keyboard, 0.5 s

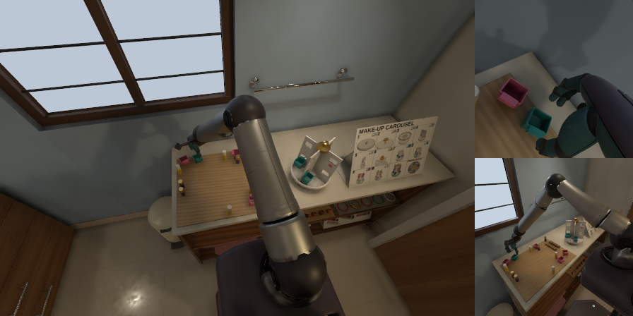R -211 764 636, 1 100 -2, -54 2 84, 59, tips 15 10 125, 24 84 126, 6 84 125, -10 40 66, -21 39 60. Base. Head -11 52. Camera 852, 0 79 61, 100 0 0

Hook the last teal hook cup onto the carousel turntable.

> f1
